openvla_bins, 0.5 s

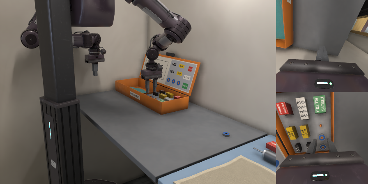R 74 -9 1399, -1 96 29, -86 14 -49, 36. L -260 -111 1508, 0 96 29, -76 18 -63, 0. Base. Camera 1278, 1 -96 -29

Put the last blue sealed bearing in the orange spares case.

136 128 117 128 128 128 107 128 128 128 128 128 128 8 128 128 128
